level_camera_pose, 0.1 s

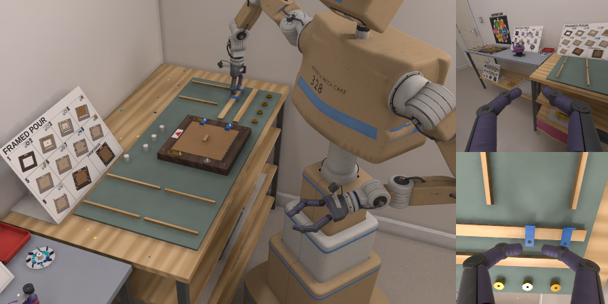R 44 1087 1858, 0 100 0, 34 0 94, 28, tips 0 -22 130, 0 22 130. L 194 967 947, -95 27 -17, -17 0 99, 34, tips 0 25 146, 0 -25 146. Base. Camera 1937, 0 61 79, 100 -1 0
R511772715500600500534500594028t500500500i500500500 L549742487405527483483500599034t500500500i500500500 B500500500

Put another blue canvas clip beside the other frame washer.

Ri500499500 L549742487405527483483500598034
